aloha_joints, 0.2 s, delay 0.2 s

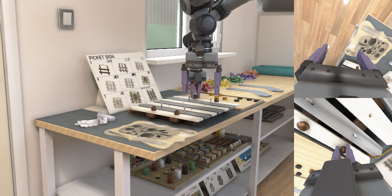R joints 67 52 -109 107 -57 -24 30, 349 -271 60, 0 0 -100, 94 35 0, 21. L joints 93 68 -125 134 -65 -21 51, 278 305 182, 0 0 -100, 98 -18 0, 94. Torso joints 595. Base. Camera 195 1369 354, 24 -95 -19, -97 -24 0
[1.626, 1.186, -2.181, 2.346, -1.137, -0.363, 0.896, 1.00, 1.165, 0.908, -1.910, 1.867, -0.988, -0.422, 0.521, 0.22, 0.595, 0.000, 0.000, 0.000]

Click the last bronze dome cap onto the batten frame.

[1.627, 1.188, -2.181, 2.347, -1.138, -0.363, 0.895, 1.00, 1.148, 0.897, -1.913, 1.843, -0.968, -0.426, 0.506, 0.09, 0.595, 0.000, 0.000, 0.000]
